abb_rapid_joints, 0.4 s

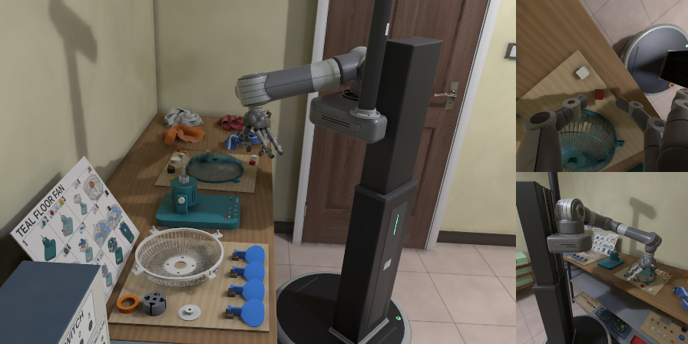R joints -64 100 -74 113 73 98 97, 512 48 78, -6 0 -100, -100 -5 6, 48, tips 0 -37 176, 30 123 159, 0 35 178, -30 123 159. Torso joints 909. Base. Camera -748 1331 805, 63 -65 -42, -70 -71 6
MoveAbsJ [-64.3,100.0,-74.0,112.9,73.2,97.8,96.5], vmax, fine, tool0;
g_MoveTo 48.0;
Set_thumb [0.0,-36.8,175.7];
Set_index [30.3,122.7,158.8];
Set_middle [0.0,34.5,177.6];
Set_ring [-30.3,122.8,158.8];
Set_torso [908.8];
Set_base [0.0,0.0,0.0];

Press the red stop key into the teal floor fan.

MoveAbsJ [-65.1,100.9,-73.8,111.9,74.3,97.3,97.5], vmax, fine, tool0;
g_MoveTo 48.3;
Set_thumb [0.0,-37.2,175.9];
Set_index [30.3,125.5,156.8];
Set_middle [0.0,34.6,177.6];
Set_ring [-30.3,125.6,156.8];
Set_torso [910.1];
Set_base [0.1,0.0,0.0];
